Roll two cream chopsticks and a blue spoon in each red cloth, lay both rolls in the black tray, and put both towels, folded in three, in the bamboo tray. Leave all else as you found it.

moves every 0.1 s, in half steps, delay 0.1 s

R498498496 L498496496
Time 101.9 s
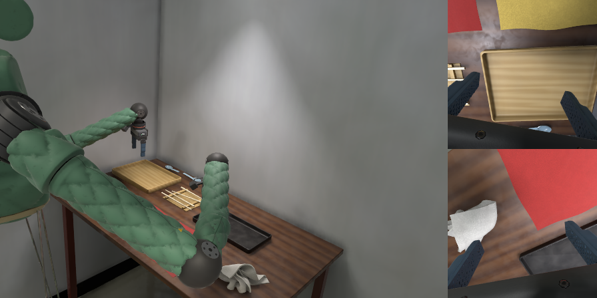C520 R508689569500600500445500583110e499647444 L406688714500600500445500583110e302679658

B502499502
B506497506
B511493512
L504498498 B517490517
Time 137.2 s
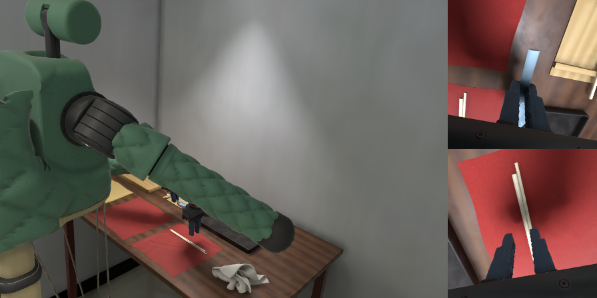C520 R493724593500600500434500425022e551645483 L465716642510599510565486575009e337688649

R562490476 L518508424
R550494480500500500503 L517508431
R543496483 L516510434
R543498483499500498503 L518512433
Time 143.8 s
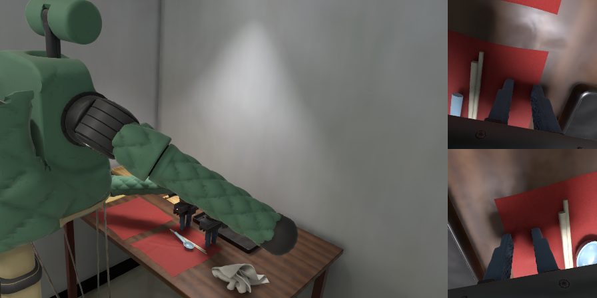C520 R509736593499600500434499425026e551644481 L479736620500600500566500575025e355697635

hold
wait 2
R497500499500500500495 L497500499500500500496
hold
hold
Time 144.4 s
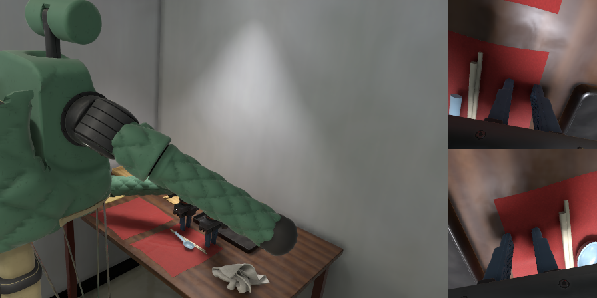C520 R509736593500600500434500425026e551644481 L479736620500600500566500575025e354697634

hold
R495500498
hold
hold
hold
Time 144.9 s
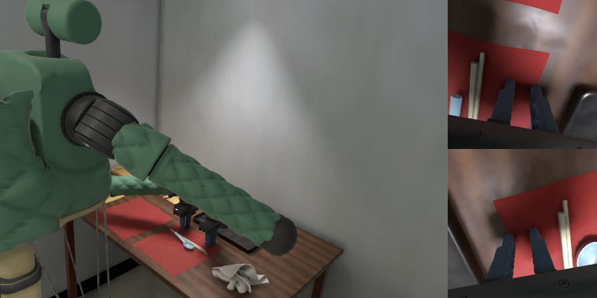C520 R509736593500600500434500425021e551645481 L479736620500600500566500575021e354697634

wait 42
R497500499500500500494 L497500499500500500495
R496500497 L496500497
hold
hold
hold
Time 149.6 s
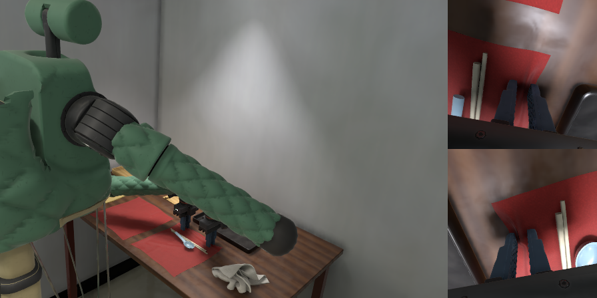C520 R509736593500600500434500425015e551645480 L479736620500600500566500575016e354697634

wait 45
R496500497500500500495 L497500499500500500494
hold
hold
hold
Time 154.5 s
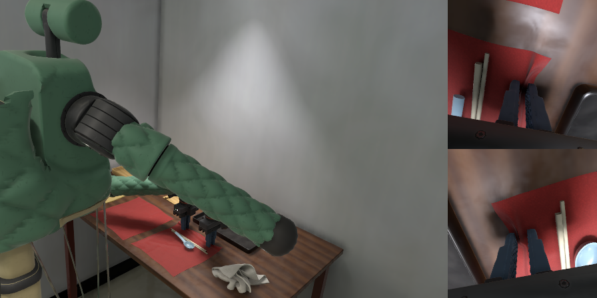C520 R509736593500600501434500425011e551645480 L479736620500600500566500575010e354697634

hold
hold
R497500499498500501497 L496500497500500500497
R496500497
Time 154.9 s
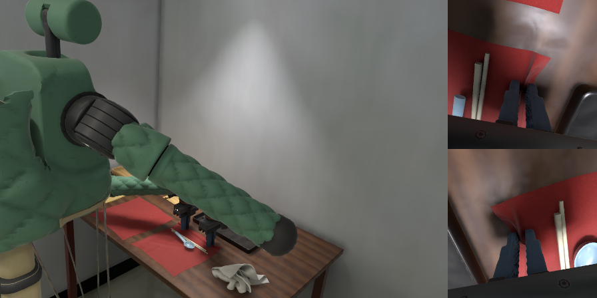C520 R509736593500600500434500425005e551645480 L479736620500600500566500575005e354697634

hold
hold
R497500499500500500497 L496500500498500501497
R496500497
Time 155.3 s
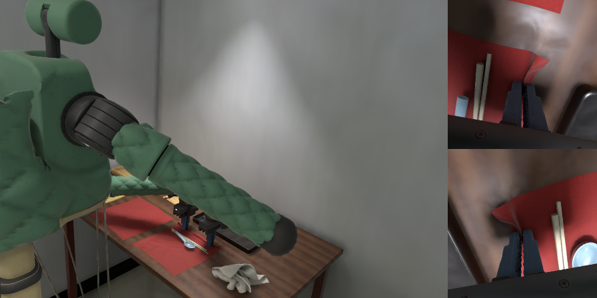C520 R509736593499600500434500425002e551645480 L479736620500600500566500575002e354697634

L497502499500500500500
hold
hold
R496494497501500497504 L495494498502500499504
R496488497503500496500 L495488498503500496500
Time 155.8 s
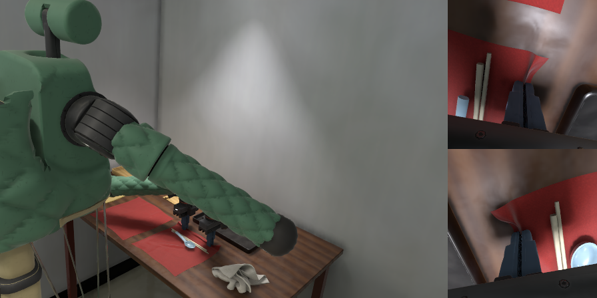C520 R508736593499600500434500425002e551645480 L479736620500600500566500575002e354697634

R496482497504502496500 L494480496504500496500
R496476496506500495500 L493476495506500495500
R493474495507500492500 L492476493508500494500
R492476493511500490500 L490476494509500491500
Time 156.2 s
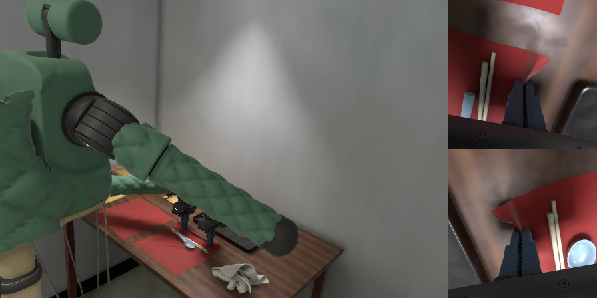C520 R508733592502600504434504425002e552643478 L478733619503600503566496575002e353697635

R489478492511500490500 L489478492511500490500
R488480488511500490500 L488480488511500490500
R488482486511500490500 L488482488513500489500
R487486487513500489500 L488486488513500489500
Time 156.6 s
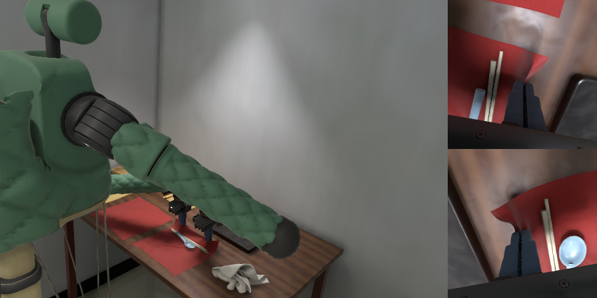C520 R506729590510599511435515426002e552642474 L476729617510599511565485574002e349697635

R487488487513500489500e500498487 L487490487513500491500
R486490485512500488500 L486490485513500489500
R486492485512500488500 L484492486513500489500
R483494484513500489500 L483494484514500488500
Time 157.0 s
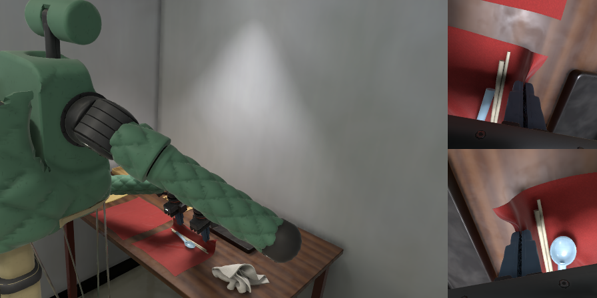C520 R504727587518596520437527428002e551642469 L474726614518596520564473572002e345698635

R483496484513500489500 L483496484514500488500
R483496484514500488500 L483498484513500489500
R485500483513500489500 L484500486513500489500
R486502485513500489500 L486504485513500489500
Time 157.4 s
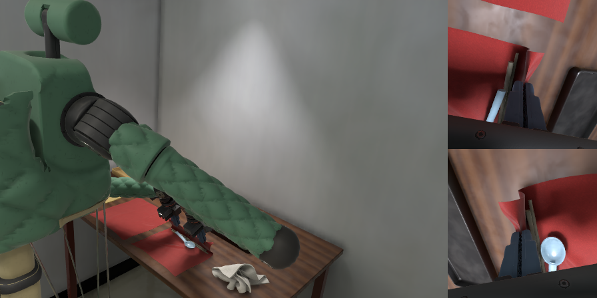C520 R501726584525592530439539431002e550644464 L471726611526592529561461569002e339698634

R486506485512500488500 L486506485513500489500
R486506485512500488500 L484506486511500490500
R484506486511500490500 L484506486511500490500
R484506486510500493500 L485508487509500491500
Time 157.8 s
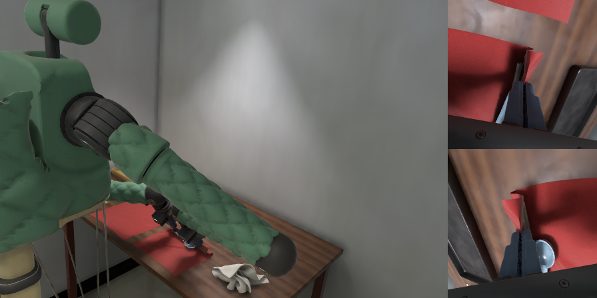C520 R498727581533587537443550435002e547647460 L468727607533587537557450565002e334699633

R487508487508500494500 L487508487508500494500
R488508490506500495500 L489506487506500495500
R491506491504500496500 L491506491506500495500
R492504493504500496500 L493506495
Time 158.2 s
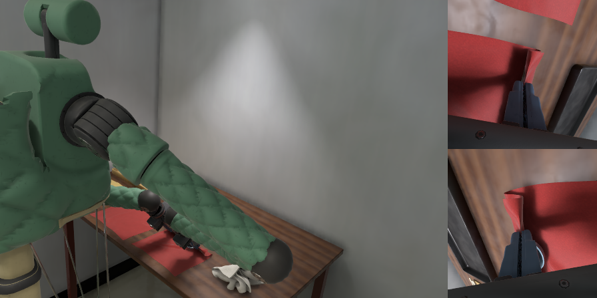C520 R495729578537583543446556438002e545649457 L466729604537582542555443562002e330699631

L495502498
hold
hold
hold
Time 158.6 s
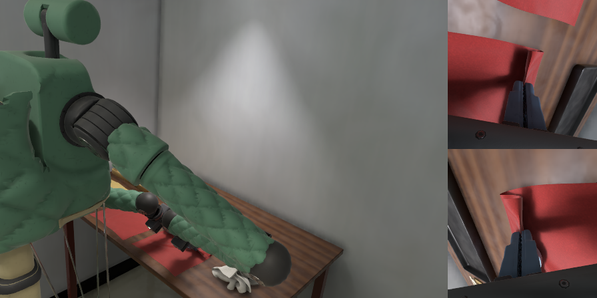C520 R495730577538581545447559439002e544650456 L465730604539581544554442561002e329700631

R497498499
hold
R497500499
hold
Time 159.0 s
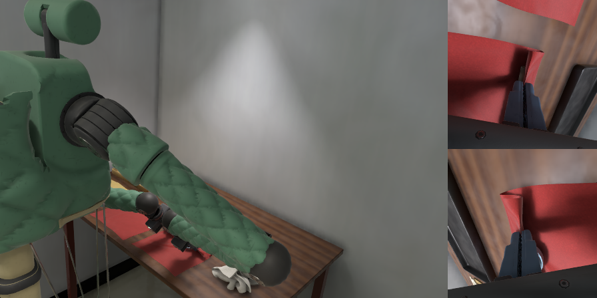C520 R495730577538581544447559439002e544650456 L465730604539581544554442561002e329700631

hold
hold
hold
R495498498 L495500498502500499500
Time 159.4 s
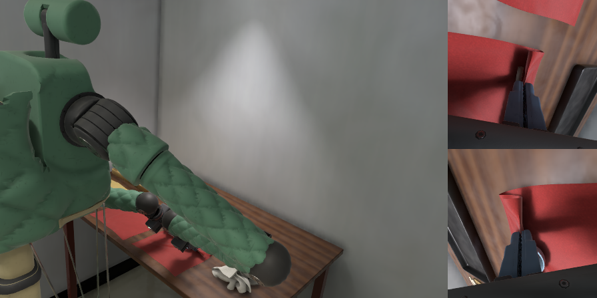C520 R495731577538581544447559439002e544650456 L465730604539581544554442561002e329700631

R494500496501500497500 L494502496
R493502495 L493502495503500496500
R492502493503500496500 L490504494
R492502493e500500500 L489504492503500496500
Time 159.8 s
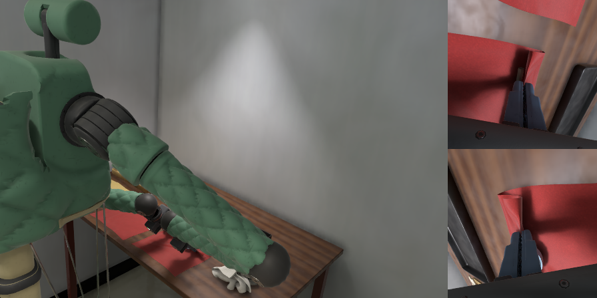C520 R494731576539581545447559439002e544651455 L464731603540580545553440560002e328700630

R492502493504502498500e501500502 L492502493
R496502496 L493502495502500499500
R496502496
hold
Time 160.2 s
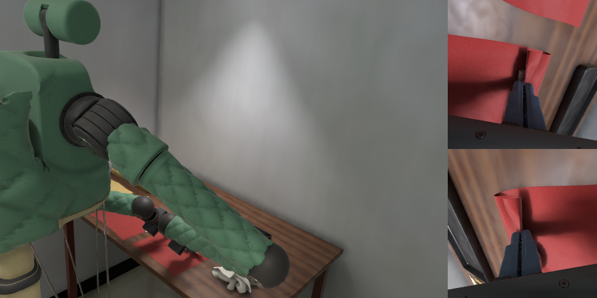C520 R493732575540579546447561441002e543651455 L463732602541579546552439559002e327700629

R497498499 L497498499
hold
hold
hold
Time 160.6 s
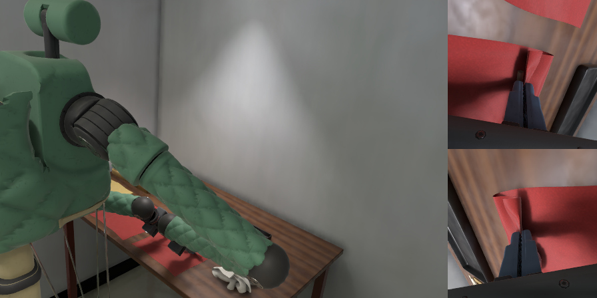C520 R493732575540579546447561441002e543652455 L463732601541579546552439559002e327700629

R496496497499500498518 L496496500500500500518
R496494497 L495494498
R496494497
R497496499
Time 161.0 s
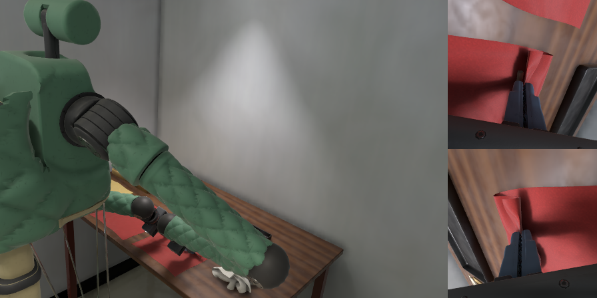C520 R492732575541579546448561441004e543652455 L462732601541579546552439559005e326700629

hold
hold
hold
hold
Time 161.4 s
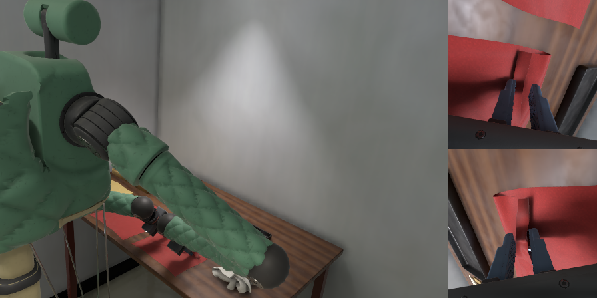C520 R492732574541579546448561441020e543652455 L462732601541579546552439559020e326700629

hold
R492490493499500503500 L490490494498500501500
R488484484496500504504 L485484487496500504504
R486478480492500506500 L481478485492500506500
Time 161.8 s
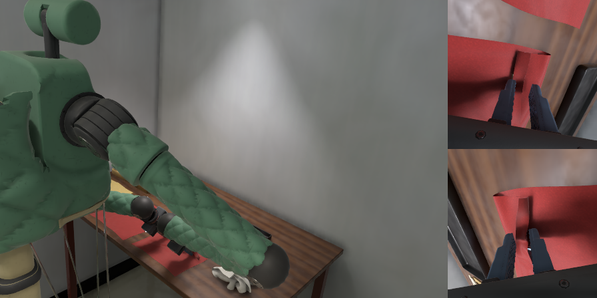C520 R492731574540580546447561441020e543651454 L462731601540580545553439560020e326700629

R487472482489500510507 L481472485490500507503
R493472490486500512500 L488472493486500512500
R496472497483500515500 L497472499481500516500
R502476504481500516500 L502476504481500516500
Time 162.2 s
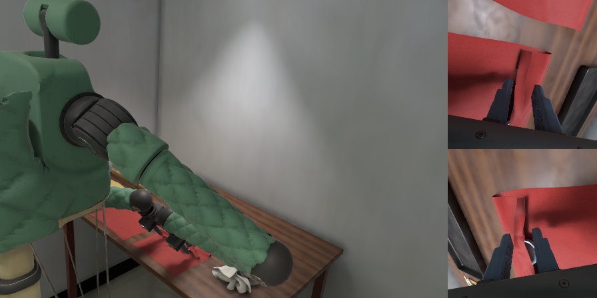C520 R490726570534585539444552436027e545648453 L458726598535585539556448564027e327700629

R504478507481498516503 L504478507483500515503
R502482508486500512500 L504482507486500512500
R503486505490500507500 L503486505491500509500
R501492502496500504500 L499492503496500504500
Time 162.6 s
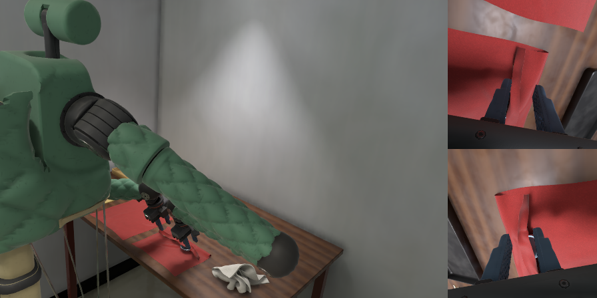C520 R491722572524593528439537430030e548644457 L460722599525593527561463570030e332700630

R498496501
L497498499
hold
hold
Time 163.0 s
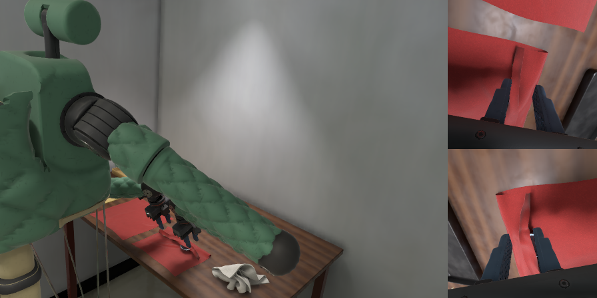C520 R491721572522594526438534430030e549643458 L460721600523594525562466570030e333700630

hold
R499506498493500504500 L498506501494500505500
R501512497487500511497 L496514502487500511497
R502520499481500516500 L496520504481500516500
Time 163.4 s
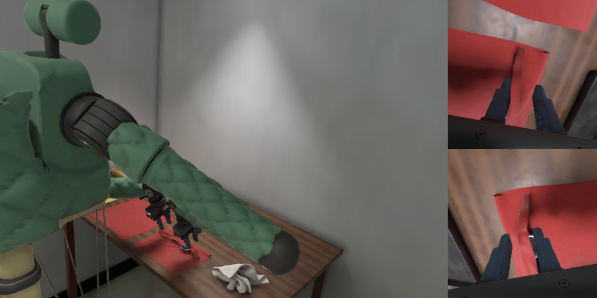C520 R491723572520595523437530428030e549643458 L460722600520595522563470571030e334701630

R502524499478500518500e510492529 L496522504478500520500
R503522501477500520500 L496524504477500520500
R502518499480500519500 L495522503479500517500
R501514497485500514500 L496516502484498512500
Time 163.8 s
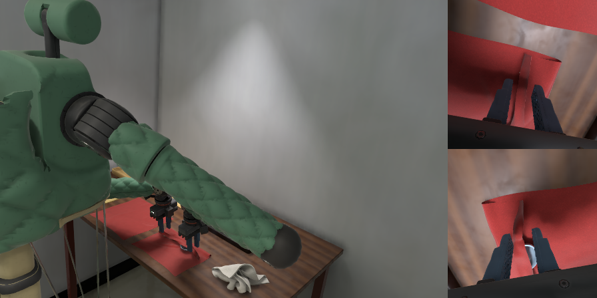C520 R492728572506600507434509425027e551642463 L460728601506600507566491575027e337701628

R499510498489500510500 L496510500489500510500
R497504499493500504500 L496502500494500505500
hold
R498498501500500500500
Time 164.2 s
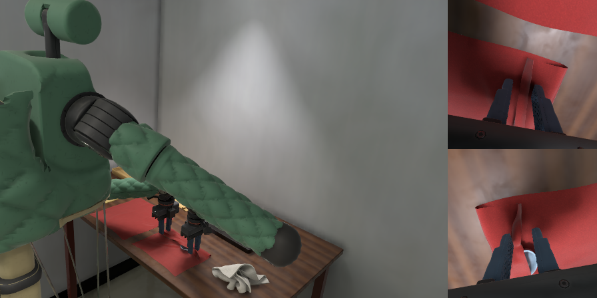C520 R492730572500600500434500425027e551642466 L459730601500600499566501575027e339702627

hold
R499498498
R499502498 L500502500
R500506500 L498508501
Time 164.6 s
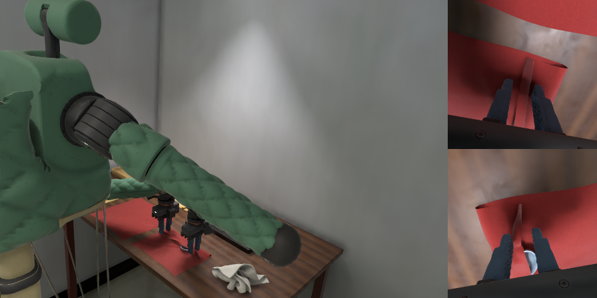C520 R493731572500600500434500425027e551642466 L459730601500600499566501575027e339702627

R498510501 L498512501
R498512501 L498514501
R500512500 L498514501
R501512502 L498512501
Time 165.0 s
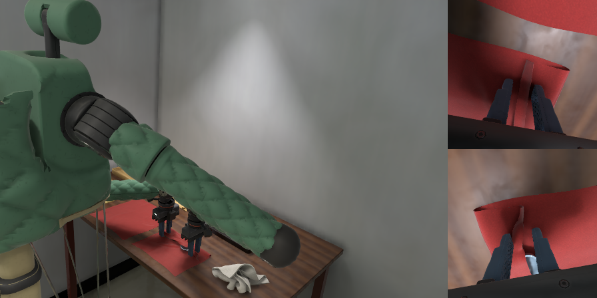C520 R493734572500600500434500425027e550643466 L459733601500600499566501575027e338702627

R498508501 L498508501
R498504501 L498506501
R498502501
hold
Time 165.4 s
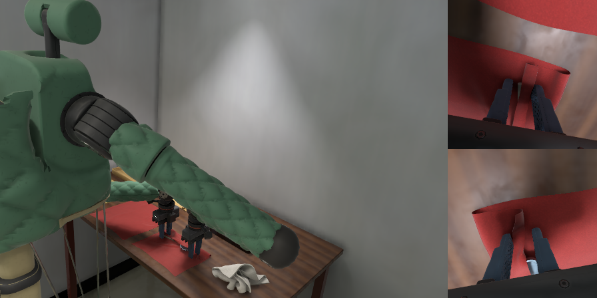C520 R493736572500600500434500425027e550644466 L460736602500600499566501575027e338702627

hold
hold
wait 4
R496496497500500500493 L496498497500500500493
R493496495 L495498494
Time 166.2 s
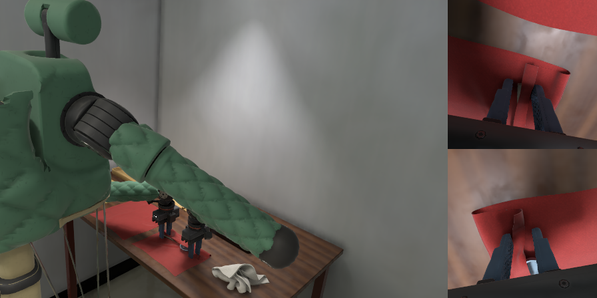C520 R493736572500600500434500425027e550644466 L460736602500600500566501575027e338702627

R492498493 L492498493
R492498493500500500493 L492498493
L494498496502500499493
R497498499499500498496
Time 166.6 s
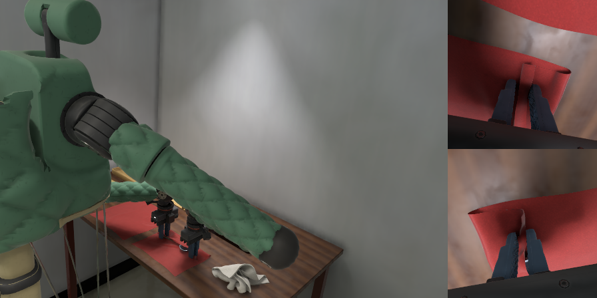C520 R492736571499600500434500425013e550644465 L458736600500600500566500575013e337702626

L498498501500500500495
R498498501500500500497
R496506497 L497498499500500500497
R498500501500500500497
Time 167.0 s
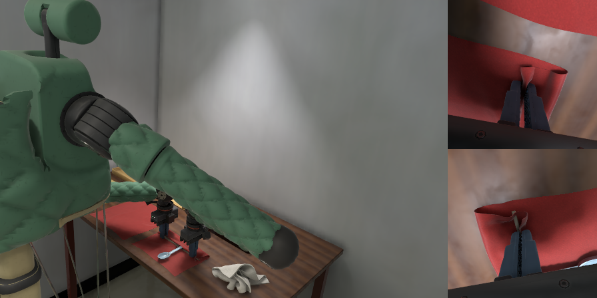C520 R492735571500600500434500425002e550644465 L458736600500600500566500575008e337702626

L497496499500500500497
L497498499500500500497
R497500499500500500504
hold
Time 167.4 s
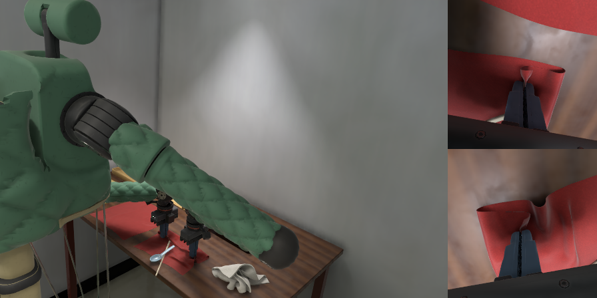C520 R492735571500600500434500425002e550644465 L458736600500600500566500575002e337702626

L498498501500500500504
hold
hold
hold
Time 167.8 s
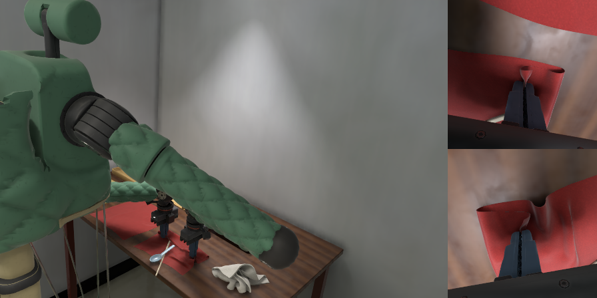C520 R492735571500600500434500425002e550644465 L459736600500600500566500575002e337702626

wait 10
R498492501 L498490501
R502484504 L501480502
R505476506 L505472506499498498500
R506470508 L507468510
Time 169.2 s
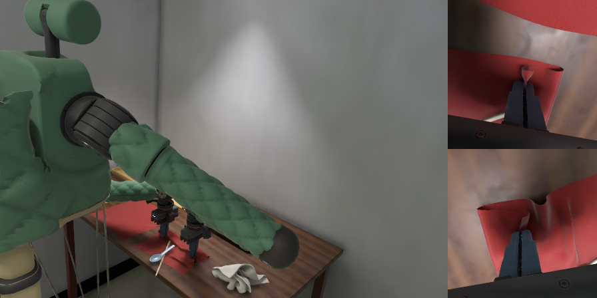C520 R493734571500600500434500425002e550644465 L459734601500600500566500575002e338702627

R509468513496500502500 L509468513496500502500
R512470516495500503500 L512470516
R514474520495500503500 L515474522497500504500
R515478522497500504500 L515478522496500504500e533484531
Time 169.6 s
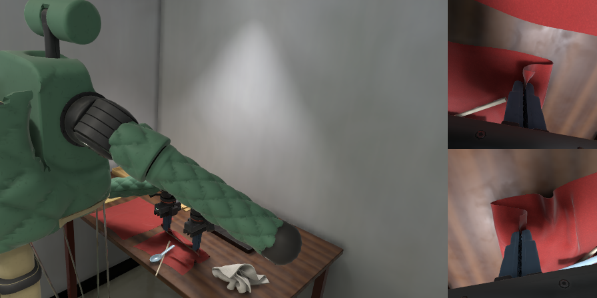C520 R495728574499600498434498425002e552641467 L462728603499600499566501575002e341701628

R516486523497500504500 L518486522495500503500e534472550
R519492524495500503500 L519492524495500503500e531466558
R519496524495500503500 L519496524495500503500e530466552
R520498526496500502500 L520498526497500504500e529474537
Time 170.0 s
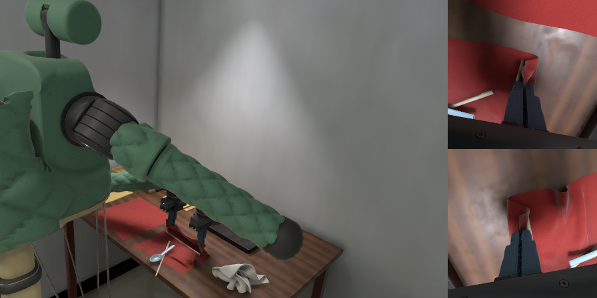C520 R499725579496600495434494425002e553640471 L466725608496600495566506575002e347696638

R519500524497500504500 L519500524497500504500e530474534
R520502523497500504500 L519502524496500502500e528470539
R519504524 L519504524e525476532
R519508524 L516510523e521488514
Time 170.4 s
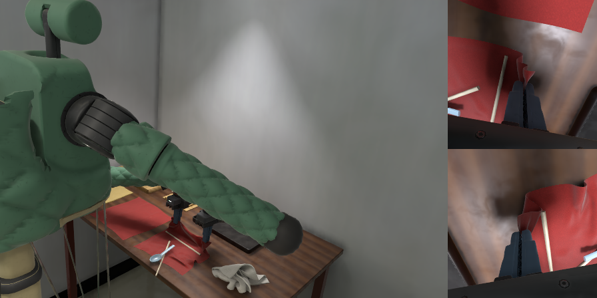C520 R504726584493599492434490425002e553640475 L471725614494600493566510575002e353690646

R515514522 L516514523
R514518520 L516516523
R514520520 L516518519
R517520521 L516520519
